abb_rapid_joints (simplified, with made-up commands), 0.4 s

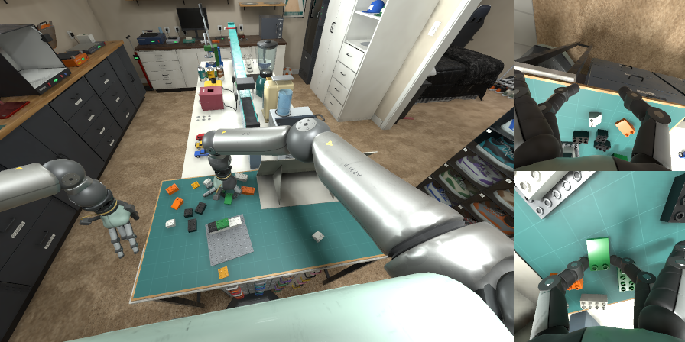R joints 85 -5 -110 60 -71 4 86, 561 51 42, 0 -1 -100, 32 95 -1, 29, tips 0 -24 145, 23 103 129, 0 23 147, -23 103 129. L joints 99 65 -123 104 -64 -2 -44, 463 410 63, 0 0 -100, 99 16 0, 60, tips 0 40 145, 23 -102 129, 0 -38 146, -23 -102 129. Torso joints 852. Base. Camera 133 -8 695, 64 -10 -76, -15 -99 0
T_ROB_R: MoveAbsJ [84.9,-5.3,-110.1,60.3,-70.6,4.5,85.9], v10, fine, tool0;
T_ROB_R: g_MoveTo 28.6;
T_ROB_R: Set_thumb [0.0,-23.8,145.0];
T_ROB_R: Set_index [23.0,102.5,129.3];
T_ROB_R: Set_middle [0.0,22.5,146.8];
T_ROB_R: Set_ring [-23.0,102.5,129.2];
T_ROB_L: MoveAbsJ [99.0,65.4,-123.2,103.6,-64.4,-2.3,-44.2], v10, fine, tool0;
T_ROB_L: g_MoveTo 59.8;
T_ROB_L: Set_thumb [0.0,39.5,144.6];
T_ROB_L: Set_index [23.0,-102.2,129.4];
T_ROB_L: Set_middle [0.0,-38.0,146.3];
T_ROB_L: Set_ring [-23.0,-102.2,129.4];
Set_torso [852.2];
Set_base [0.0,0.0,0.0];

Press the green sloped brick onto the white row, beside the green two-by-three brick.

T_ROB_R: MoveAbsJ [91.0,-2.1,-111.9,73.2,-69.5,6.8,70.0], v150, fine, tool0;
T_ROB_R: g_MoveTo 9.7;
T_ROB_R: Set_thumb [0.0,7.6,129.6];
T_ROB_R: Set_index [23.0,93.0,136.7];
T_ROB_R: Set_middle [0.0,-22.1,119.7];
T_ROB_R: Set_ring [-23.0,93.7,136.7];
T_ROB_L: MoveAbsJ [98.9,65.4,-123.2,103.5,-64.4,-2.4,-44.3], v10, fine, tool0;
T_ROB_L: g_MoveTo 60.2;
T_ROB_L: Set_thumb [0.0,40.1,144.5];
T_ROB_L: Set_index [23.0,-102.3,129.4];
T_ROB_L: Set_middle [0.0,-37.7,146.3];
T_ROB_L: Set_ring [-23.0,-102.3,129.3];
Set_base [-0.1,0.1,0.0];
